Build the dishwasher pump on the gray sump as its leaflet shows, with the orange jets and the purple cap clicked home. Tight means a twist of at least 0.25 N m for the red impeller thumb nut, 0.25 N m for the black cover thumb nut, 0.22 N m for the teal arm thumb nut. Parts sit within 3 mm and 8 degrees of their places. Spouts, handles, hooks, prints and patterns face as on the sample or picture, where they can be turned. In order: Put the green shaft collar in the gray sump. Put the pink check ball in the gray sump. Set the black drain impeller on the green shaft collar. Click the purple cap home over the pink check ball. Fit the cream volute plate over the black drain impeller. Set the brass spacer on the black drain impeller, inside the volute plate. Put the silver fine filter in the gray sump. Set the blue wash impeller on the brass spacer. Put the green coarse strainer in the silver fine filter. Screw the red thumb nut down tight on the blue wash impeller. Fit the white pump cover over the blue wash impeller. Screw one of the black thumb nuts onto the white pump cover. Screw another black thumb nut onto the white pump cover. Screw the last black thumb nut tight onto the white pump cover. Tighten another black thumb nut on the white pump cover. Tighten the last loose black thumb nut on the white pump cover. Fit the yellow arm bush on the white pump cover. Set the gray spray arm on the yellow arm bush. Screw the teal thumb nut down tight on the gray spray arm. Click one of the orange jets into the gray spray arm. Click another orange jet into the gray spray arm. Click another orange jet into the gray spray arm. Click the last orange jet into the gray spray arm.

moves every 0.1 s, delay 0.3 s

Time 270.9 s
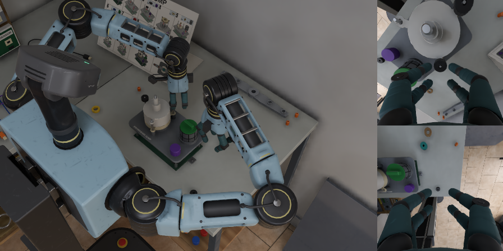C553 R513741418500600500569500427031t518476631i519524631m481523631r481477631e540704348 L486758473500600500493500600029t518523631i519477631m481477631r481522631e412687490

R475561488500526501500 L452468526500539501500
R474562488500526501500 L445481530500544501500
R474563487500526500500 L441492532500548501500
R475562487500526500500 L439496532500549501500
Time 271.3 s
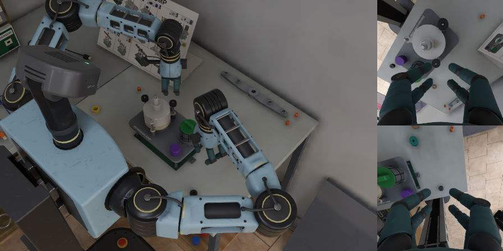C553 R507756414500600500549500413033t518475631i519525631m481525631r481475631e540711346 L478743477501600500516500599029t518523631i519477631m481477631r481522631e401683492

R476559487501525500500e495525502 L439498532500550501500
R479553489501522500500 L439498532501549501500
R483542491501518500500 L443498531501547501500e446516495
R487530493500513500500 L448498528501543501500e453515493
